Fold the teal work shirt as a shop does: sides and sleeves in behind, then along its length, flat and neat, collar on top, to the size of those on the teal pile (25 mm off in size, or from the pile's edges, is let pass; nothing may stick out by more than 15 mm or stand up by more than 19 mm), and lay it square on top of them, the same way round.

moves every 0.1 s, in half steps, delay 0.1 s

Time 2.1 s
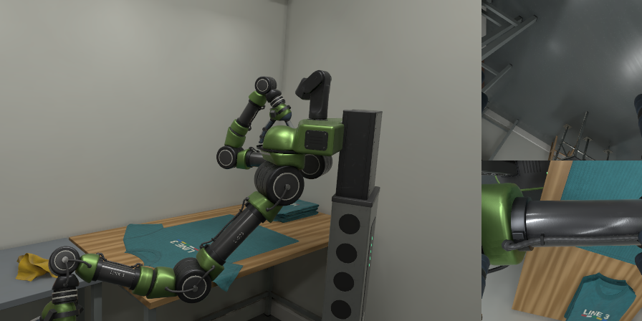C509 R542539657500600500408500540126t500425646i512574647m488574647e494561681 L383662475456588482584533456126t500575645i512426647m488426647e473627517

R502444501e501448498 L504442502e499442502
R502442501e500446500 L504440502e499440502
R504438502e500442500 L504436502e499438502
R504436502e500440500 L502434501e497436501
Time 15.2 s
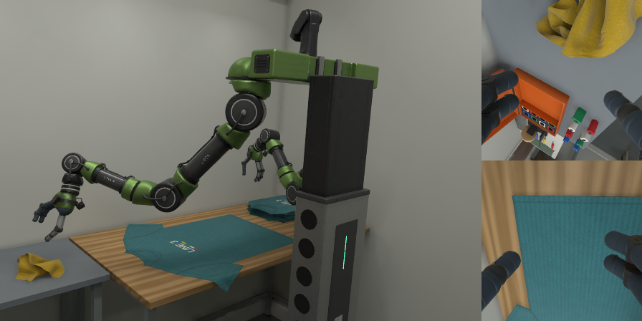C509 R518597746488599511572516433073t500455646i512545647m488545647e571597668 L340616574437578496564549440073t500545646i512455647m488455647e447582573

R498514504t500518498i500486499m500486499 L486490531513470525500t500487498i500511499m500511499
R498516504t500504500i500497500m500497500 L489490530514470526500t500504500i500499500m500499500
R498518504t500495500i500503500m500503500 L490492531515470524500t500503500
R498520505498500499500 L493492530515470524500i500496500m500496500
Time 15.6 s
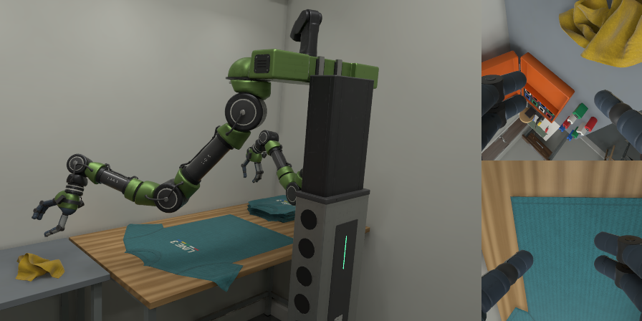C509 R517600747489599510573515433060t500462645i512539647m488539647e571597668 L337615579428569491565561455065t500541645i512459647m488459647e449583575

R498520505t500494500 L495494531518468524500
R498520505498500499500 L498494528518468524500
R496520505499500497500 L500494529519468522500
R496522505 L502494529519468522500
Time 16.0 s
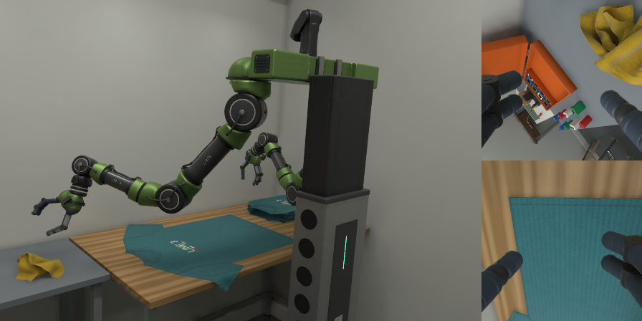C509 R516603748490599509573514433070t500456645i512543647m488543647e571598668 L336614584422560483563574474069t500544646i512457647m488457647e451584577

R495522506499500497500 L503494528520468520500
R495522506 L505496527521468521500
R496520505498500499500 L507496527522468519500
R498520505498500499500 L512498527523468517500
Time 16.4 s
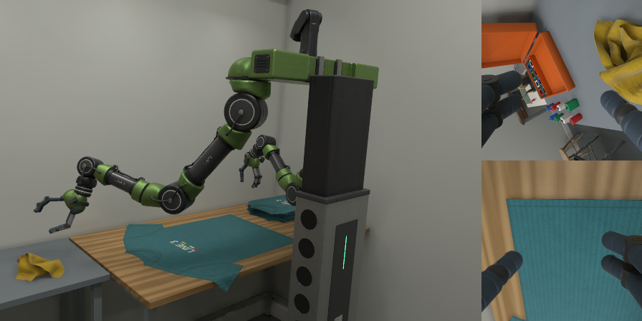C509 R515607749491599509573512433070t500456645i512543647m488543647e571598668 L336614588420554476557582493069t500544646i512457647m488457647e453585579

R498520505 L512500527523468517500
R497522507498500499500 L514502526524468515500
R495522506 L516502527524468515500
R496522505497500497500 L518504528524468515500
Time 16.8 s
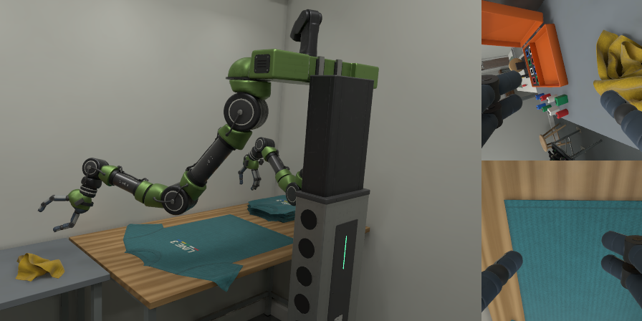C509 R515610750492599508573511433070t500456645i512543647m488543647e571597668 L338614591420552469551585511069t500544646i512457647m488457647e455586580

R496520505 L520506529525468513500
R496520505 L522508530525466512500
R497520507 L524508529526466510500
R498522505498500499500 L526510529526466510500
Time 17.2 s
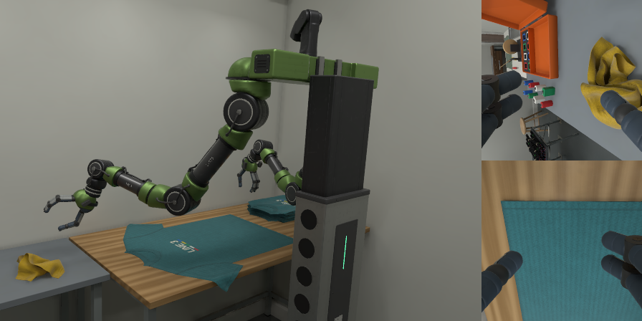C509 R514613751493600507573510432070t500456645i512543647m488543647e570597668 L341615596423551462541586531069t500544646i512457647m488457647e457587582

R498522505 L529510528526466510500
R496522505498500499500 L529512528529466509500
R495520506499500497500 L530514531530468507500
R496522505 L532516532530468507500
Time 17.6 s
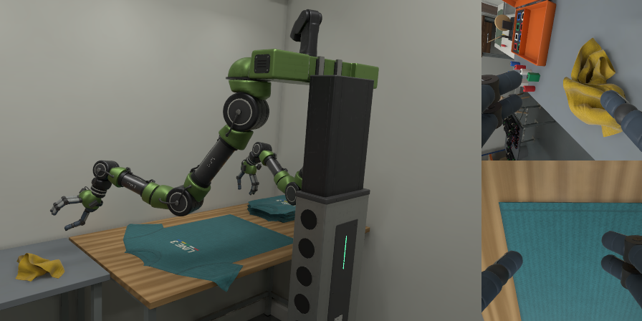C509 R513617752494600506573508432070t500456645i512543647m488543647e570597668 L345617600428554456530581550069t500544646i512457647m488457647e459588583

R496520505499500497500 L533516533529468504500
R496522505 L535518534529466504500
R495520506498500499500 L536518536530466502500
R495522506498500499500 L540520538530466501500
